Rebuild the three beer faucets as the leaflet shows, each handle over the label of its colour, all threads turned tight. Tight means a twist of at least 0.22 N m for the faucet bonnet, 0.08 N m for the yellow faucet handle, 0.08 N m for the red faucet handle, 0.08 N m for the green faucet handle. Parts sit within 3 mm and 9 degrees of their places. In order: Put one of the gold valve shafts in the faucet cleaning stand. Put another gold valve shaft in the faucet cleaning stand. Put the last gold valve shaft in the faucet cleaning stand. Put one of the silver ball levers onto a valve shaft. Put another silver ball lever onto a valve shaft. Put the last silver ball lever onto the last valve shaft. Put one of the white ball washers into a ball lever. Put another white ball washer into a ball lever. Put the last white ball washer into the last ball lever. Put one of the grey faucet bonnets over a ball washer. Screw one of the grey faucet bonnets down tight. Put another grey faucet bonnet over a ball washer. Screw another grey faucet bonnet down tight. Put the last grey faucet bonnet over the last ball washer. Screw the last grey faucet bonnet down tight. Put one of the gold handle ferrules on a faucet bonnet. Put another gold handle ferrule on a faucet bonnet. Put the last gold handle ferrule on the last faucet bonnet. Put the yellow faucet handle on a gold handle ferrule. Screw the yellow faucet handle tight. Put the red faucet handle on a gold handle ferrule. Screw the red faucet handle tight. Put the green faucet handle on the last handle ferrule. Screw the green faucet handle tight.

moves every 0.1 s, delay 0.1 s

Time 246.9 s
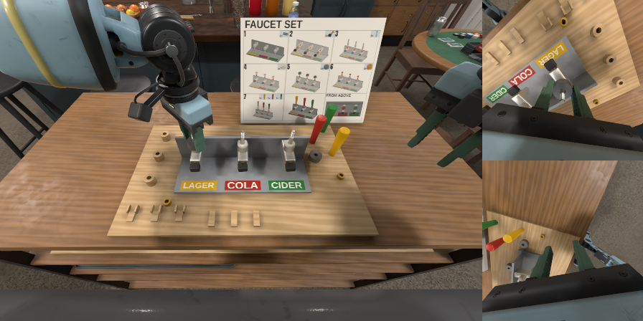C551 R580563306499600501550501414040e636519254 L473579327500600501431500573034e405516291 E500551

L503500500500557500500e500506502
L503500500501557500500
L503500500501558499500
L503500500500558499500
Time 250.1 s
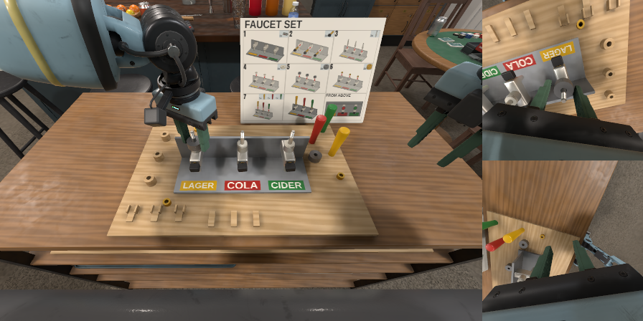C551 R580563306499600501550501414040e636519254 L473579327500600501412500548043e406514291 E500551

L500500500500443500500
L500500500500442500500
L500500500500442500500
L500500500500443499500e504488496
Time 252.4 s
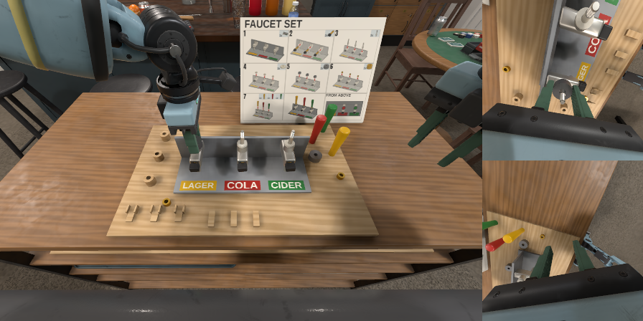C551 R580563306499600501550501414040e636519254 L473579327500600501494501400034e411502287 E500551

L501498500500557500500e494510503
L501498500500557500500
L501499501500558500500
L501499501500558500500
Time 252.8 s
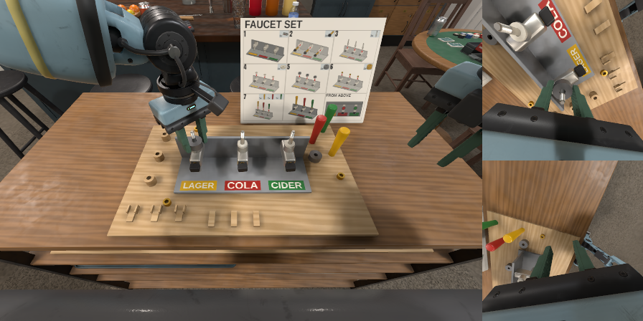C551 R580563306499600501550501414040e636519254 L473580327501600500420501440034e408508289 E500551

L501499501501558500500e497510503
L501499501501557500500
L502499501500557500500
L502499501500558500500e499509503
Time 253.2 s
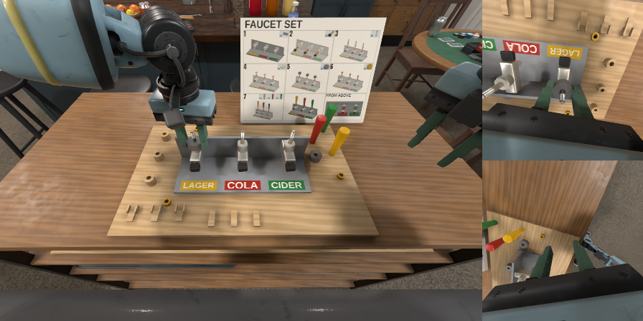C551 R580563306499600501550501414040e636519254 L473580327500600500403500523034e406513290 E500551

L502499501501558500500
L503499501501558500500
L503499501501558500500e500506502
L503499501501558499500
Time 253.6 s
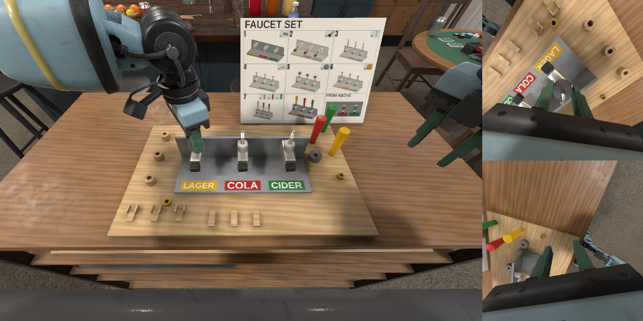C551 R580563306500600501550501414040e636519254 L473580327500600500455500590034e405518291 E500551

L503499500500558499500
L503499500500558500500
L503499500501557500500e500504501
L503499500500557499500
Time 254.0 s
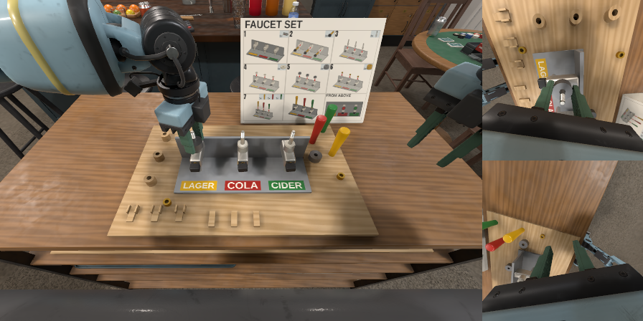C551 R580563306500600501550501414040e636519254 L473580327500600501540499592034e404521292 E500551

L503499499500558499500
L503499499500558499500
L503499499500558500500e500504501
L503499499500558500500
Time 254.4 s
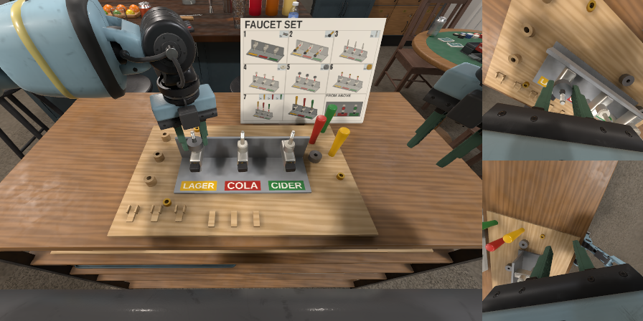C551 R580563306499600501550501414040e636519254 L473580327500600501592499538034e404524293 E500551

L503499499500558500500
L502499499500558500500
L502499499500554500500e501503501
L502499499500533500500
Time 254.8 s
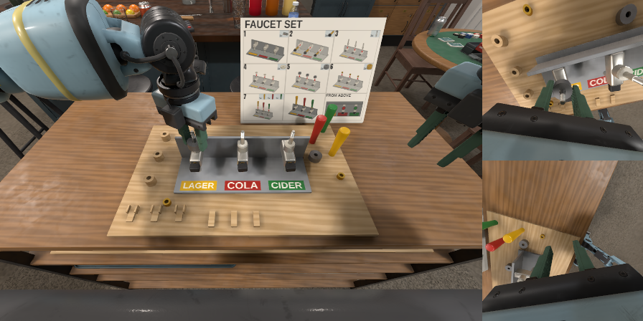C551 R580563306499600501550501414040e636519254 L473580327501600501588500453034e403527293 E500551

L502499499500508500510
L502499499500478500509
L500500499500454500500
L499500500500444500500e500494499
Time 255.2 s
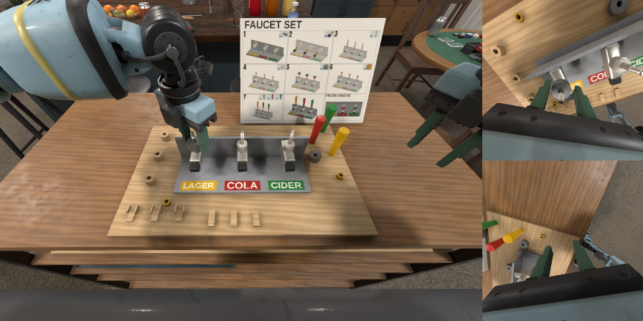C551 R580563306499600501550501414040e636519254 L473580327501600501586500449043e403527293 E500551

L500500500500443500500
L501500500500443499500e501493499
L500500500500443499500
L499500500499442499500
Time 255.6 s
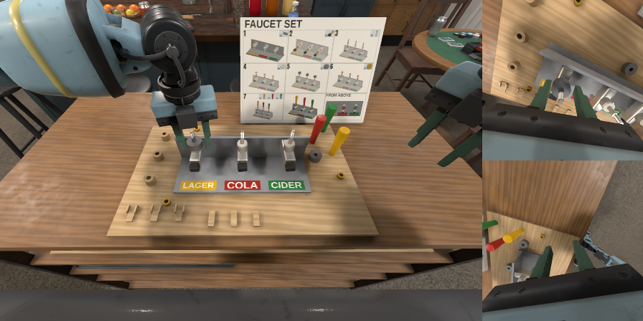C551 R580563306499600501550501414040e636519254 L473579327501600501594499533043e404524293 E500551

L499501500499442500500e501493500
L500500500500443500500
L501499500500443500500e502491498
L500501500500442500500
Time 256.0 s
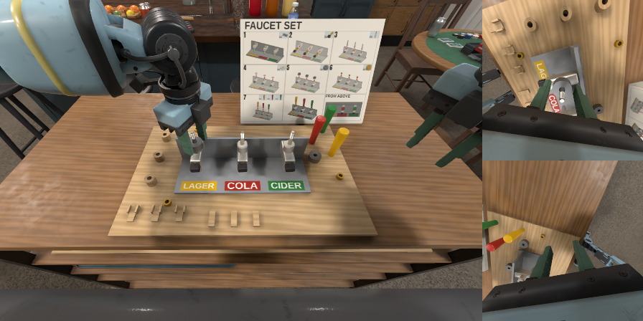C551 R580564306499600501550501414040e636519254 L473580328501600501535499594043e404522293 E500551

L500499500500442500500
L500498500500443499500e500490497
L500501500500443499500
L500500500500443500500
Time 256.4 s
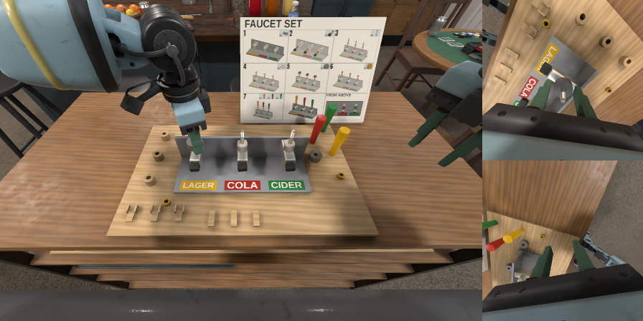C551 R580563306499600501550501414040e636519254 L473579327501600501450500587043e405518292 E500551

L500501499499443500500e503491498
L500499500500442500500
L500499500500443500500
L500500500500443500500e503489497
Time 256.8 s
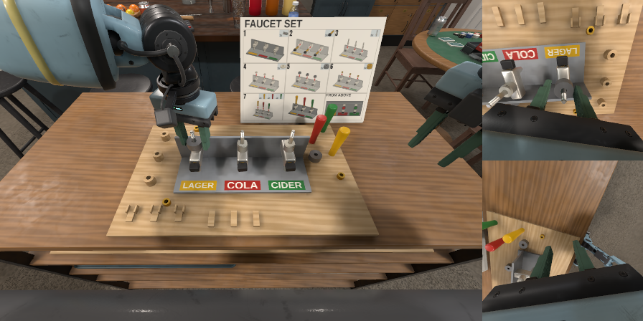C551 R580563306499600501550501414040e636519254 L473579327501600501402501518043e406513290 E500551

L500500500500442500500
L500500500500442500500
L500501500500443500500e506488497
L500499500500443500500
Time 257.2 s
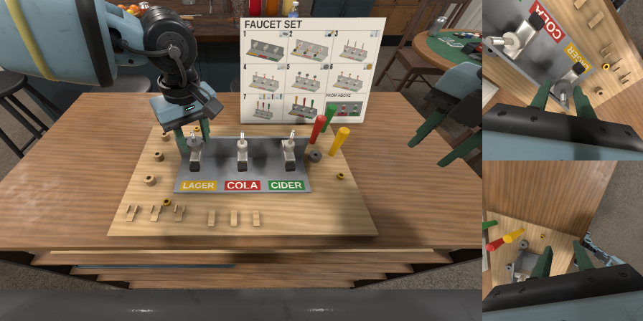C551 R580563306499600501550501414040e636519254 L473580327500600501424501436043e407509290 E500551

L500499500500443499500
L499500500500443499500
L499500500499446500483e508487496
L500500500499466500500
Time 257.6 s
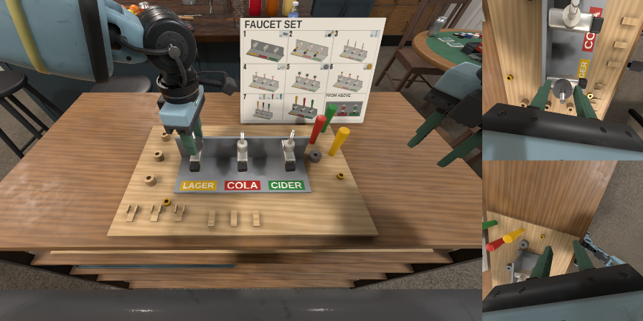C551 R580563306499600501550501414040e636519254 L473580327501600501500501400043e409504288 E500551

hold
hold
L501500500500500500500
hold
L501500500500500500490
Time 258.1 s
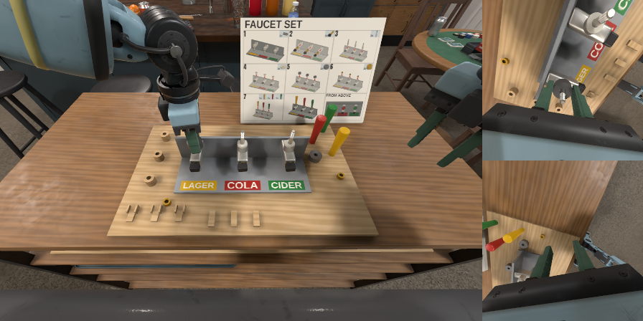C551 R580563306499600501550501414040e636519254 L473580327500600501519500402034e411502287 E500551

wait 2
L501500500500524500500
L501500500500549500500
L501500500500558500500
L501500500500558500500
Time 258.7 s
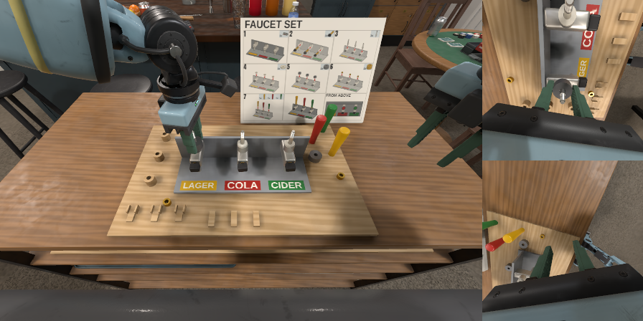C551 R580563306499600501550501414040e636519254 L473580327500600500473500404034e410504288 E500551

L501500500500558500500e495510503
L501500500500559500500
L501500501500559500500
L501500501500559500500
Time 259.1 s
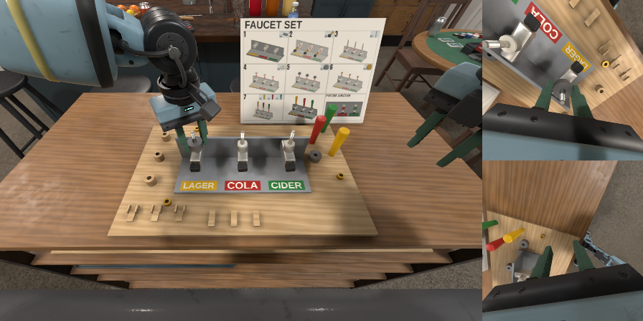C551 R580563306499600501550501414040e636519254 L473580327500600501414501449034e407510290 E500551

L502500501501559500500e497509502
L502500501501558500500
L502500501500558500500
L502500501500559500500
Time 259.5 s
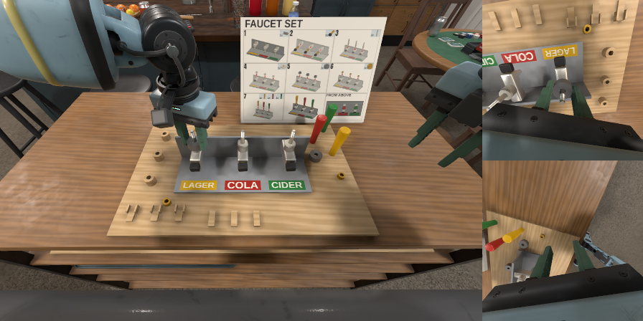C551 R580563306499600501550501414040e636519254 L473579327500600501410500543034e406514291 E500551

L502500501501559500500e498508502
L503500501501559499500
L503500500501558499500
L503500500500559500500e499505501
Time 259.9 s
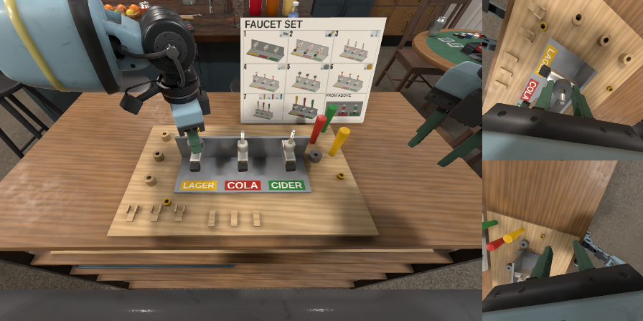C551 R580563306499600501550501414040e636519254 L473580327500600500476500597034e405518292 E500551

L503500500500559500500
L503500500500558499500
L503500500500559499500
L503500500500559499500e499506501
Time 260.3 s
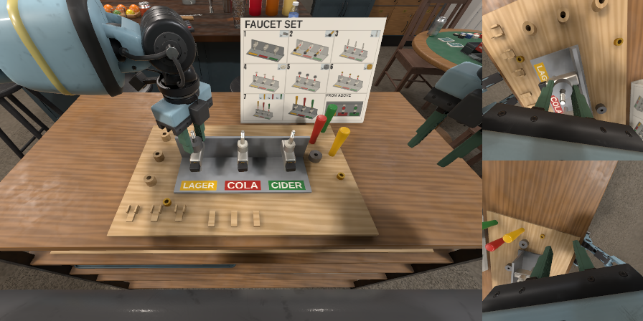C551 R580563306499600501550501414040e636519254 L473580327500600501550499587034e404521292 E500551

L503500499500558500500
L503500499500559500500
L503500499500559500500
L502500499500559500500e500504501
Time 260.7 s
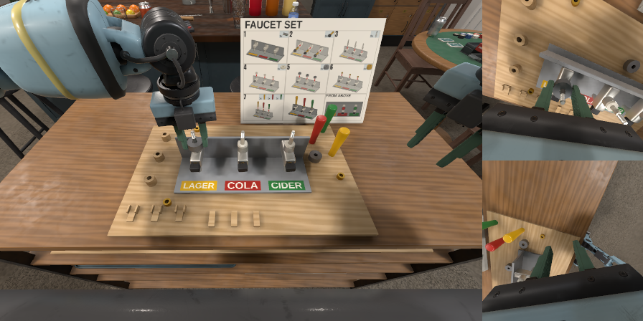C551 R580563306500600501550501414040e636519254 L473580328500600501600500506034e404525293 E500551

L502500499500559500500
L502500499500554500500
L502500499500534500500
L502500499500509500510
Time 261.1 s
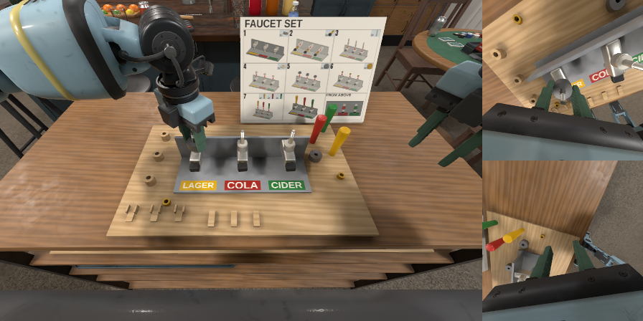C551 R580563306499600501550501414040e636519254 L473579327501600501578500437034e403527293 E500551

L502500499500479500509
L501500500500455500500e500495499
L500500500500445500500
L499500500500443500500e501493499
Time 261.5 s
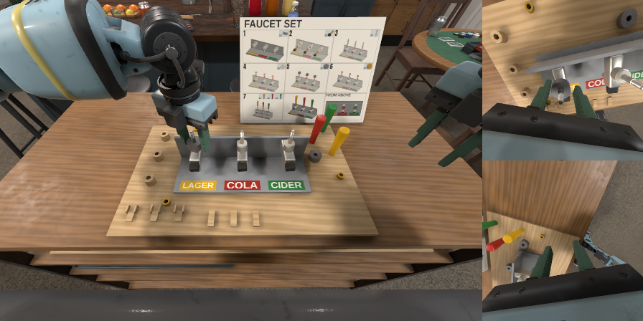C551 R580563306499600501550501414040e636519254 L473580327501600501595500468043e403526293 E500551

L499500500500442500500
L500499500500442499500e501492499
L500500500500442499500
L500500500500443500500
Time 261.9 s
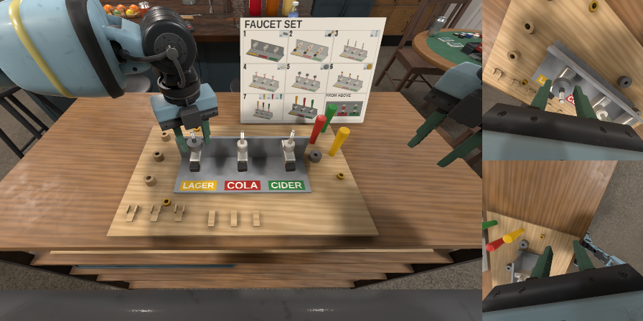C551 R580563306499600501550501414040e636519254 L473580327501600501585499552043e404523293 E500551

L500500500499443500500e503492499
L500500500500442499500
L500500500500442499500
L499500500500443500500
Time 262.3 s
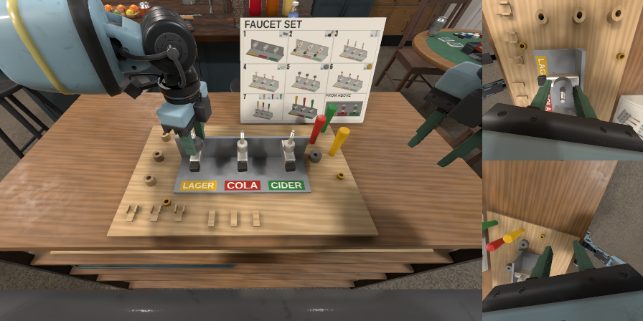C551 R580563306499600501550501414040e636519254 L473580327501600501514499599043e404520292 E500551

L500499501500443500500e502491498
L501500500500443500500
L500500500500442500500
L500500500500442499500e502488497
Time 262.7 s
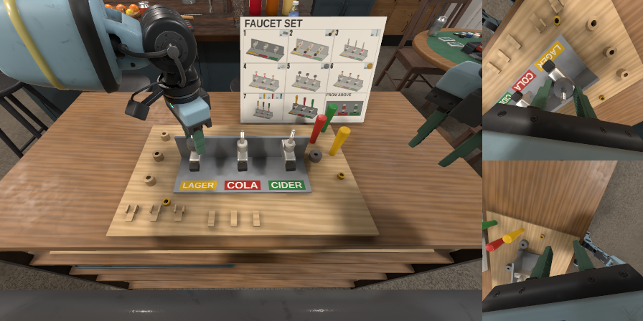C551 R580563306499600501550501414040e636519254 L473579327500600501433499574043e405517291 E500551

L500500500500443499500
L500500500500443500500
L500501500499443500500
L500499500500443500500e504489497
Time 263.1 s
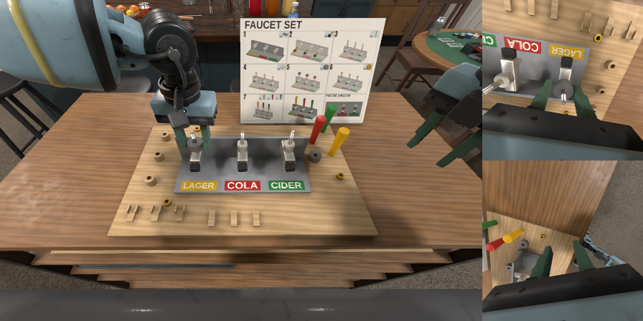C551 R580563306499600501550501414040e636519254 L473580327501600501400501497043e406513291 E500551

L499500500500442500500
L500499500500442500500
L500499500500443500500e505487496
L500500500500443500500
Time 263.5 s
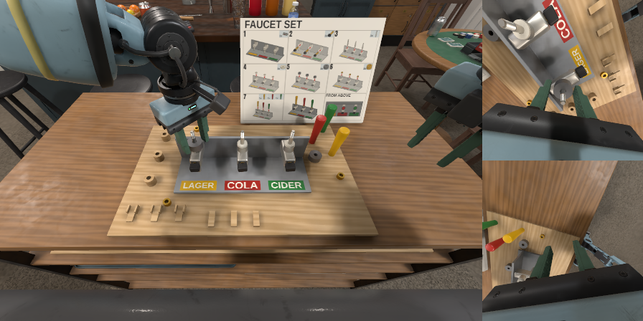C551 R580563306499600501550501414040e636519254 L473580327500600501431501428043e408509289 E500551

L500500500500442499500
L500500500500446499483
L500500500499467500500e505491497
L500500500499489500500
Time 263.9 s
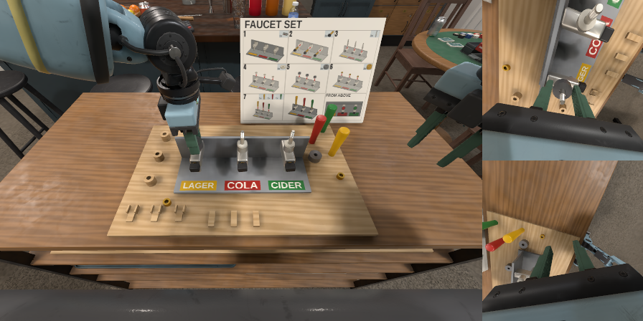C551 R580563306499600501550501414040e636519254 L473580327501600501515501401033e410504288 E500551

L500500500500498500500
hold
hold
L500500500500501500490
hold
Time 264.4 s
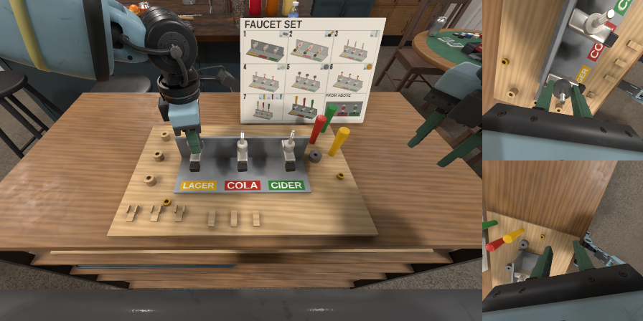C551 R580563306499600501550501414040e636519254 L473580327501600501519501402033e411502287 E500551

hold
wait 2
L500501500
hold
hold
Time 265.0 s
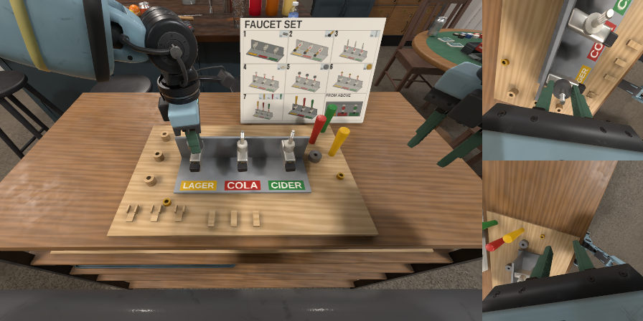C551 R580563306499600501550501414040e636519254 L473580327501600501518501402032e411503287 E500551

L500501500500524500500
L500501500500548500500
L500501500500557500500
L500501500501558500500
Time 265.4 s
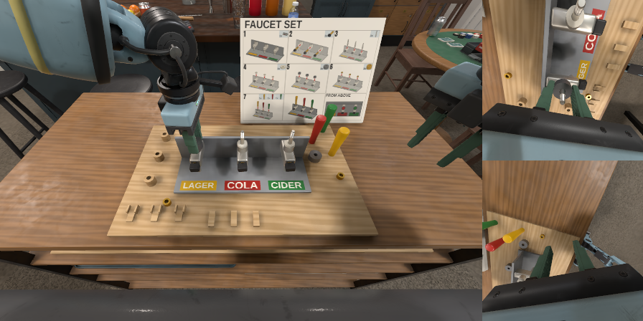C551 R580563306499600501550501414040e636519254 L473580327501600501494501400032e409505288 E500551

L500501501501558500500e496510503
L500501501501558500500
L501501501501558500500
L501501501501558500500
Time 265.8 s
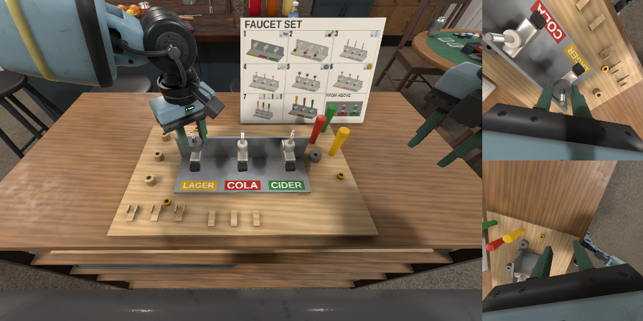C551 R580563306499600501550501414040e636519254 L473580327501600500413501450032e407510290 E500551

L501501501501557500500e497508502
L502501502501557500500
L502501502501558500500
L502501501500558500500
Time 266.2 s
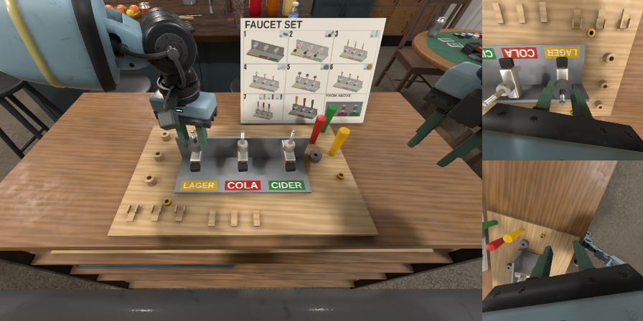C551 R580563306499600501550501414040e636519254 L473580327500600500406500534032e405515291 E500551

L503501501500558500500e498509502
L503501501501558500500
L503501501501558500500e499508502
L504501500500559500500
